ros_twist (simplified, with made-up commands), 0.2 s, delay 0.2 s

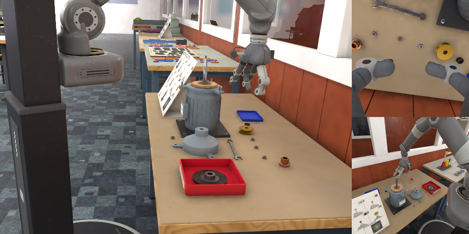R 602 -219 210, -1 0 -100, 35 94 0, 44, tips 0 -35 158, 30 122 160, 0 32 160, -30 122 159. Base. Camera -317 -1035 488, 55 77 -31, 82 -57 4

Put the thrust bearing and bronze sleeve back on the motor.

twist: {linear: {x: -0.014, y: -0.186, z: -0.141}, angular: {x: 0.00, y: 0.00, z: 0.00}}
gripper: {position: 0.044}
thumb: {thumb_x: 0.000, thumb_y: 0.000, thumb_z: 0.000}
index: {index_x: 0.000, index_y: 0.000, index_z: 0.000}
middle: {middle_x: 0.000, middle_y: 0.000, middle_z: 0.000}
ring: {ring_x: 0.000, ring_y: 0.000, ring_z: 0.000}
cmd_vel: {linear: {x: 0.000, y: 0.000}, angular: {z: 0.00}}
